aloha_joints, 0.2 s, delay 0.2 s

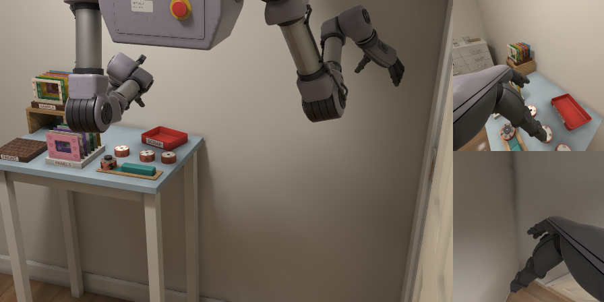R joints 13 19 106 -10 -91 91, 535 -443 341, 46 15 -87, 13 -99 -10, 96, tips 15 -12 123, 26 105 124, 5 106 125, -16 106 122, -40 102 103. L joints -26 -5 120 -36 -53 88, 373 321 226, 53 -16 -83, -33 -94 -4, 96, tips 15 12 123, 26 -105 124, 5 -106 125, -11 -40 66, -27 -38 60. Torso joints 781. Base. Camera -1211 -495 816, 88 27 -40, 29 -96 1
[-0.451, -0.091, 2.097, -0.623, -0.932, 1.542, 1.00, 0.015, 0.012, 0.123, 0.026, -0.105, 0.124, 0.005, -0.106, 0.125, -0.011, -0.040, 0.066, -0.027, -0.038, 0.060, 0.234, 0.328, 1.855, -0.177, -1.592, 1.589, 1.00, 0.015, -0.012, 0.123, 0.026, 0.105, 0.124, 0.005, 0.106, 0.125, -0.016, 0.106, 0.122, -0.040, 0.102, 0.103, 0.781, 0.000, 0.000, 0.000]

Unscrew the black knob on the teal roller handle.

[-0.461, -0.057, 2.104, -0.571, -0.924, 1.501, 1.00, 0.015, 0.012, 0.123, 0.026, -0.105, 0.124, 0.005, -0.105, 0.125, -0.011, -0.040, 0.066, -0.027, -0.037, 0.059, 0.234, 0.327, 1.855, -0.178, -1.592, 1.589, 1.00, 0.015, -0.012, 0.123, 0.026, 0.105, 0.124, 0.005, 0.106, 0.125, -0.016, 0.106, 0.122, -0.040, 0.102, 0.103, 0.781, 0.000, 0.000, 0.000]
